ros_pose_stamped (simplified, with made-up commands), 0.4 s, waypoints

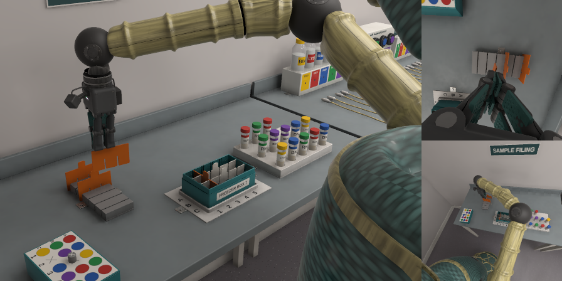R 760 217 175, 1 0 -100, 100 4 1, 1. Base. Camera -213 491 669, 77 -46 -44, -50 -87 3
pose: {position: {x: 0.7599, y: 0.2172, z: 0.1750}, orientation: {x: 0.694, y: 0.720, z: 0.004, w: 0.002}}
gripper: {position: 0.0008}
base: {forward: 0.0000, left: 0.0000, turn_left: 0.000}

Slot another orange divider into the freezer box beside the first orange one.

pose: {position: {x: 0.7324, y: 0.1213, z: 0.1804}, orientation: {x: 0.863, y: 0.505, z: 0.000, w: -0.001}}
gripper: {position: 0.0000}
base: {forward: -0.0001, left: 0.0000, turn_left: 0.000}
